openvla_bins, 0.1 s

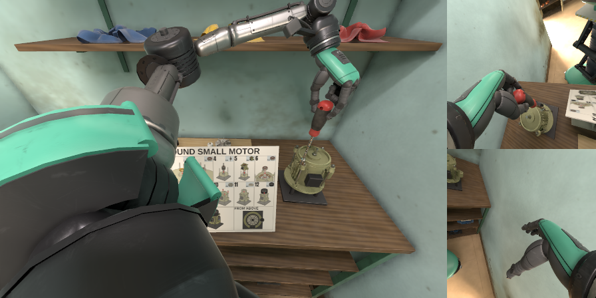R 420 240 -141, 1 77 64, 76 -42 50, 96, tips 15 -12 123, 21 106 124, 4 106 125, -13 107 122, -28 104 102. L 253 -96 409, 0 77 64, -58 -52 62, 14, tips 13 -27 124, 16 -66 125, 7 -45 63, -10 -43 56, -22 -42 51. Base. Head 57 39. Camera 580, -1 -77 -63

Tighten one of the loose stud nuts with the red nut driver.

128 128 128 128 128 128 255 128 128 128 128 128 128 128 128 128 128 128 128 128 128 128 127 128 128 121 100 100 0 128 128 128 128 128 128 128 128 128 128 128 128 128 128 128 128 128 128 128 128
